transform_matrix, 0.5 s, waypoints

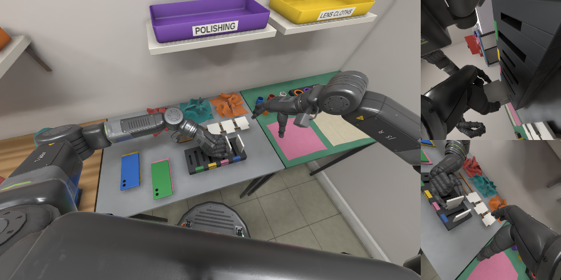R 436 -146 154, 0 0 -100, 65 76 0, 96, tips 15 -12 123, 21 106 124, 4 106 125, -13 107 122, -28 104 102. L 378 -10 74, 37 -82 -43, 91 41 1, 34, tips 14 -13 124, 14 -80 125, 6 -45 63, -10 -43 56, -22 -42 51. Base. Head 8 54. Camera 97 10 555, 52 8 -85, 14 -99 -1
right matrix: -0.761 0.649 0.003 0.436 0.649 0.761 -0.004 -0.146 -0.004 -0.001 -1.000 0.154; gripper: 0.096; thumb: 0.015 -0.012 0.123; index: 0.021 0.106 0.124; middle: 0.004 0.106 0.125; ring: -0.013 0.107 0.122; little: -0.028 0.104 0.102
left matrix: -0.166 0.913 0.372 0.378 0.395 0.408 -0.823 -0.010 -0.903 0.010 -0.429 0.074; gripper: 0.034; thumb: 0.014 -0.013 0.124; index: 0.014 -0.080 0.125; middle: 0.006 -0.045 0.063; ring: -0.010 -0.043 0.056; little: -0.022 -0.042 0.051
base: 0.000 0.000 0.000
head: 0.139 0.943

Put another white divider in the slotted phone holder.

right matrix: -0.761 0.649 0.002 0.436 0.649 0.761 -0.004 -0.146 -0.004 -0.001 -1.000 0.154
left matrix: -0.165 0.913 0.373 0.378 0.395 0.407 -0.823 -0.010 -0.904 0.011 -0.428 0.064; gripper: 0.019; thumb: 0.016 -0.036 0.120; index: 0.017 -0.058 0.121; ring: -0.011 -0.042 0.056; little: -0.021 -0.042 0.051
head: 0.139 0.942
